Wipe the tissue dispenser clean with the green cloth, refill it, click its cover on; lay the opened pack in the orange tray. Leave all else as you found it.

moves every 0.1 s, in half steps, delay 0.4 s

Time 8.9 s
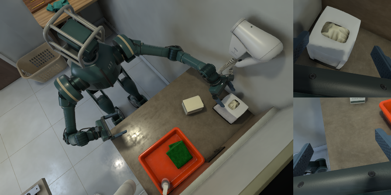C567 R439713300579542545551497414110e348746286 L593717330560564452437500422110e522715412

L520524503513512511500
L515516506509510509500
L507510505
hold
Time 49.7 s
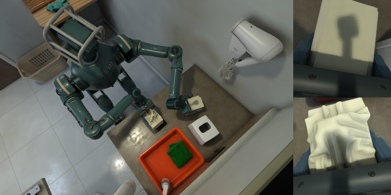C567 R483745311545570444422500437082e408696287 L548748333564575519528500404082e520695396

R479440450500504500500 L500482500
R480452427 L495466498500502500500
R489468410500504500500 L468456488500518500500
R501482403 L437456478500534500500
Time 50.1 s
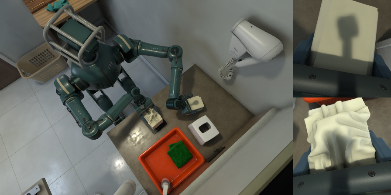C567 R482738311545570444422500437080e406692286 L548748333564575519528500404082e520695396

R508488399499504498500 L415472470500546500500
R513490396499502498507 L401488466500552500500
R521494397499502498500e476498490 L395494464500554500500e496486493
R527494396 L395494463500554500500e496486489
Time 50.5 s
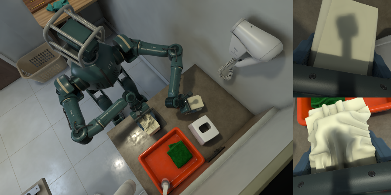C567 R478727296544570443421500439080e396688280 L545742331565575515523500403082e520692397

R530494394498502501500 L394494465501556502500e494490485
R534498396 L394496465501556502500e492492482
R531500416499502498500 L391494464500556500500e488490475
R522498440 L391494464498554501500
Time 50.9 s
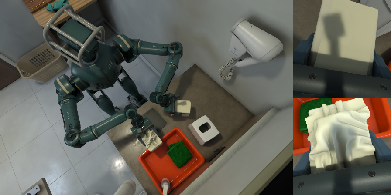C567 R483725271543570442420500441080e388688276 L522737323566574487480500402081e520688396

R513498470 L397500468499550503500
R506500490 L412510473501544502500
R503500498 L446520484500528500500
L478528494
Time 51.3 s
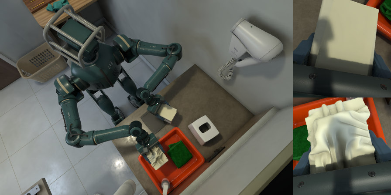C567 R489725252542570442419500442080e390689277 L501737316557574464446501416081e518686393

L497520499
L502508499500500500500
L500500500
hold
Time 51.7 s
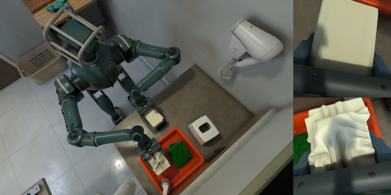C567 R490725248542569441419500442080e392690277 L483738311543574449423500436081e516687387

hold
hold
L500504500
L500510500
L501516502
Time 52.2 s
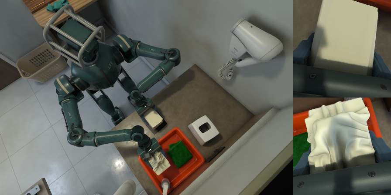C567 R490725248542569441419500442080e392690277 L483741310542574448422500437081e516689387

L500518500
L500516500
L500512500
hold
hold
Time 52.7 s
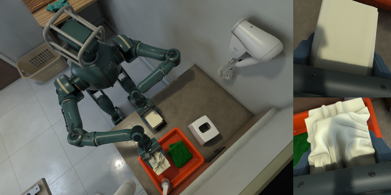C567 R490725248542569441419500442080e392690277 L483743310542574448422500437081e516690386

hold
L500500500500500500529
hold
hold
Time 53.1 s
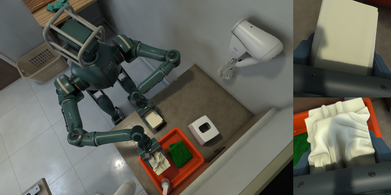C567 R490725248542569441419500442080e392690277 L483746310542574448422500437081e516692386

hold
hold
hold
L498498501
L497494504
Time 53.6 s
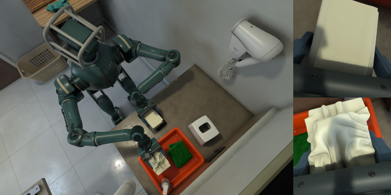C567 R490725248542569441419500442080e392690277 L483746310542574448422500437103e516692386

L491480512e499480503
L483460523
L476444531501500502500
L475432532504500503500
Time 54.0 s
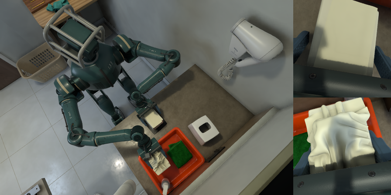C567 R490725248542569441419500442080e392690277 L483745311542574448422500437110e516692386

L479438528504500503500
L486454519504500503500
L494474510
L497490504
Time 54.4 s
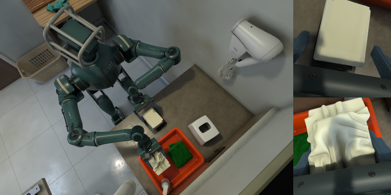C567 R490725248542569441419500442080e392690277 L478734317541575449422500437110e516684388

hold
hold
hold
L518500499500502500500
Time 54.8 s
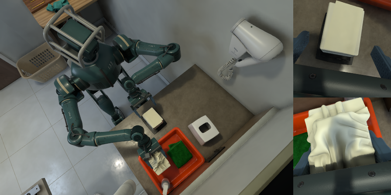C567 R490725248542569441419500442080e392690277 L476727319540576450422500437110e516681389

L538498499500506500500
L568498499497510499500e529512573
L593498499495512498500e530516595
L609498499494514497500e527522606
L614498499494516497500e518526602
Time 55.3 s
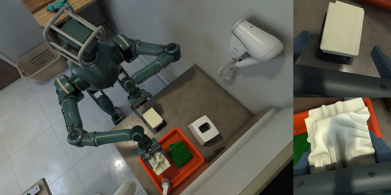C567 R490725248542569441419500442080e392690277 L477727319540576450422500438110e516681390

L614496499495516498500e509524591
L615498498495516498500e504520580
L614498499494516497500
L614498499494516497500
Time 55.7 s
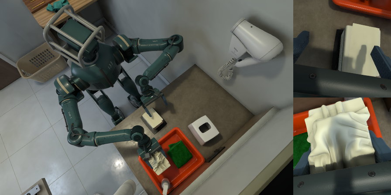C567 R490725248542569441419500442080e392690277 L496727319537574444417499445110e522685409

L614496499494516497500
L616496499494516497500
L614498499494516497500
L614496499494516497500
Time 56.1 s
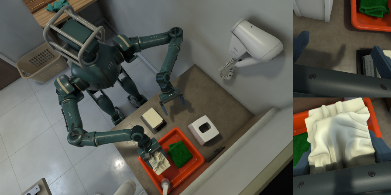C567 R490725248542569441419500442080e392690277 L521726319530571437411499455110e523690426

L609496499495516496500
L600498499495516496500
L577498498496512497500
L547500499496506497500
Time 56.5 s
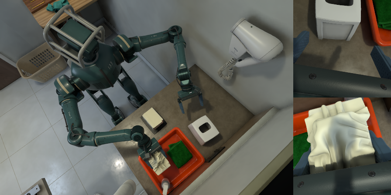C567 R490725248542569441419500442080e392690277 L546726319524568430406498466110e523693431

L522498499
hold
hold
hold
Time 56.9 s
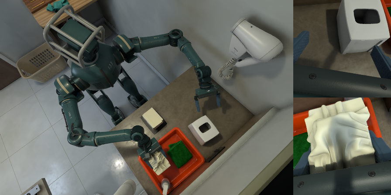C567 R490725248542569441419500442080e392690277 L567725319517565426403499477110e523696426

L486506496505496502500
L468514492509488504500
L446522484515480506500e500476491
L429530480520474507500
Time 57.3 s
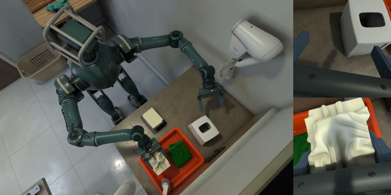C567 R490725248542569441419500442080e392690277 L570725319517564425403500477110e524696425

L419532474523470508500
L427534472523470508500
L459532463515480506500
L494528456508490502500
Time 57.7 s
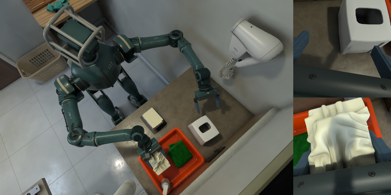C567 R490725248542569441419500442080e392690277 L564728317521569431405499469110e524694424

L514526456504496503500
L521520459
L522516461
L521512463
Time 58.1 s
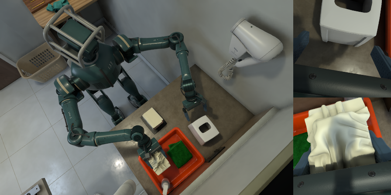C567 R490725248542569441419500442080e392690277 L550735310529579447412500452110e523690414

L518510467
L515508473
L508506486
L503500496499500498480
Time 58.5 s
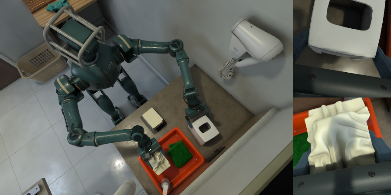C567 R490725248542569441419500442080e392690277 L554739301529581449413500450110e522692403

L500498500
hold
hold
hold
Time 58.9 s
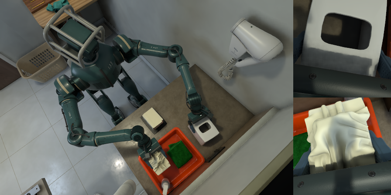C567 R490725248542569441419500442080e392690277 L557741296529581449413500450110e520694396

hold
L500484500
L498464501
L488436502
L472418507500498500500
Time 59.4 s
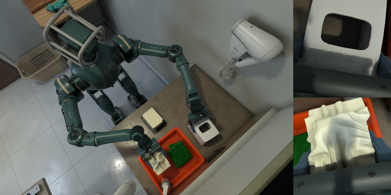C567 R490725248542569441419500442080e392690277 L557741296530580449413500450105e520693396

L452410513500496500500e498450517
L436414517500496500500e497446523
L420424521500496500500e497454523
L411438524501494502500
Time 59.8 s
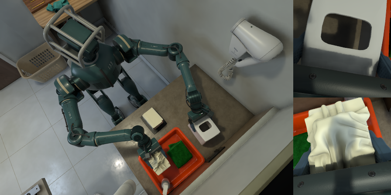C567 R490725248542569441419500442080e392690277 L554729296530580449414500450105e520688398

L402454525501494502500
L395468526500494500500
L392482528500494500500
L392492528500494500500
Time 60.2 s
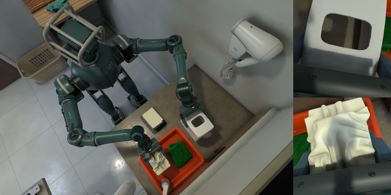C567 R490725248542569441419500442080e392690277 L540714300532580449415500447105e520680401

L389498527500494500500e488472491
L389500527501494502500e483468482
L388500528503494501500
L392504528502494499500
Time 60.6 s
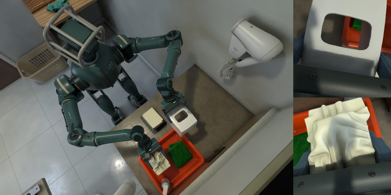C567 R490725248542569441419500442080e392690277 L517708306534580451418500443105e518674404

L406516525500496500500
L424530519501496502500
L456546511
L484556504
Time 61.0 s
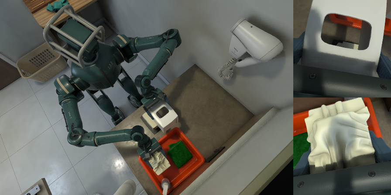C567 R490725248542569441419500442080e392690277 L490708312537580453421501439105e514666399

L498562501
L500562500e505522488
L500562500e505522488
L500558500e505524488
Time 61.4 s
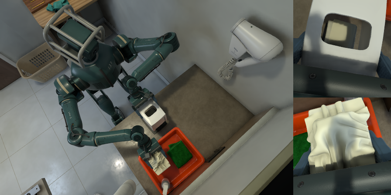C567 R490725248542569441419500442080e392690277 L480715315537581454422500437105e512666393

L498550501
L498538501
L500520500
hold
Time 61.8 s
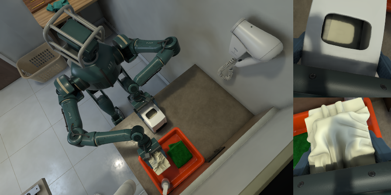C567 R490725248542569441419500442080e392690277 L480730315537581454422500437105e513672390

L500500500
hold
hold
L500502500
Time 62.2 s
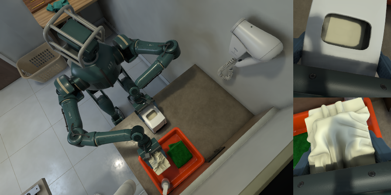C567 R490725248542569441419500442080e392690277 L480735315537581454422500437105e514675389

L500508500
L500512500
L498514501
L498512501
L500508500497500499500
L500504500
L500504500500500500500
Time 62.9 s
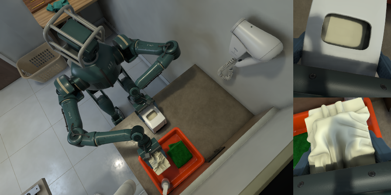C567 R490725248542569441419500442080e392690277 L480737315537581454422500437105e514676388

hold
hold
L500506500
L500508500503500501500
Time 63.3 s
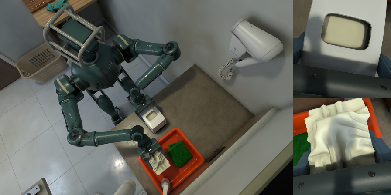C567 R490725248542569441419500442080e392690277 L480739315537580453422500437105e514677388

L500512500504500503500
L501514502
L501516502504500503500
L501518502505500504500
hold
L498518501
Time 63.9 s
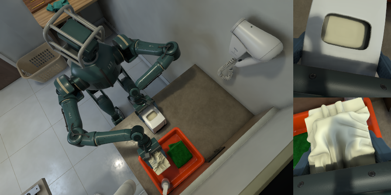C567 R490725248542569441419500442080e392690277 L480739315537580454422500437105e514677388

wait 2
L500500500504500503500
L504484503503500501500
L524464514500498500500e507478533
L549452526496496497500
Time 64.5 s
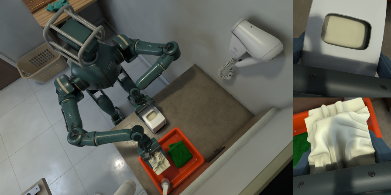C567 R490725248542569441419500442080e392690277 L480739315537581454422500437105e514677388

L576468542496496497500
L597490551499494498500
L606500555500492500500e525520610
L605498554500492500500e514518607
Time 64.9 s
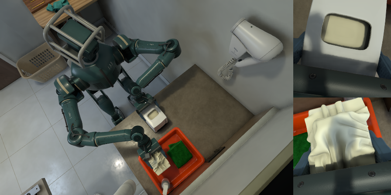C567 R490725248542569441419500442080e392690277 L483734317537581455423500437105e515675391

L608498545499492498500
L613500535499492498500
L617500524502492499500
L618500515500494500500
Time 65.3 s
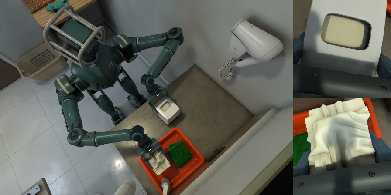C567 R491725248542569441419500442080e392690277 L504732328539581456426500433105e521677413

L617500504500494500500
L619500496499494498500e500502500
L616500486499494498500
R500502500 L616498479499494498500
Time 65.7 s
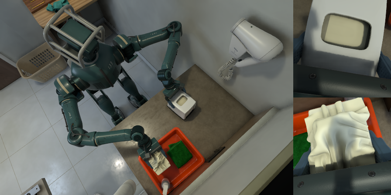C567 R490725248542569441419500442080e392690277 L529732335542581458429500429105e522683430

R500510500 L616500474
R500524500 L615498473499496498500
R498544501 L613498474499494498500
R498560501 L612498472499494498500
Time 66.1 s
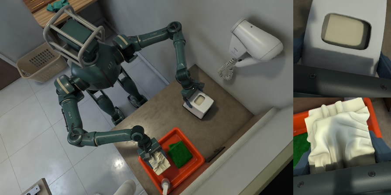C567 R490725248542569441419500442080e392690277 L555732334543581460432500426105e522685431

R500564500 L602502473
R500558500 L589504476499496498500
R500546500 L564512483
R500534500 L533524489
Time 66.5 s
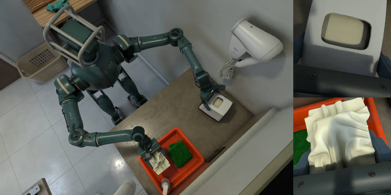C567 R490732248542569441419500442080e392692277 L580733330545581462435500424105e523686420

R498522501 L511526491
R499514503 L502520495
R500508500 L499510498
L499504498
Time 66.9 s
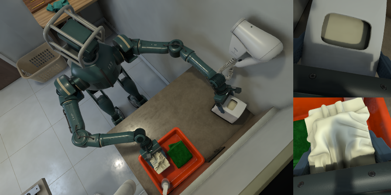C567 R490744248542569441419500442080e392699277 L598735326546581463437500422105e522690403

hold
hold
R500500500501500502520 L499504498500500500510
hold
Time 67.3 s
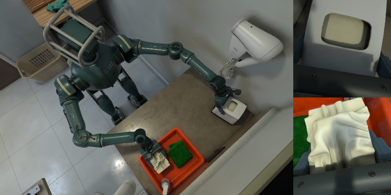C567 R490746248542569441419500442080e392700277 L599739325546580462437500422105e521693400

R500500500500500500500 L500502500
hold
R498498501 L498498501
R495492507 L494492506
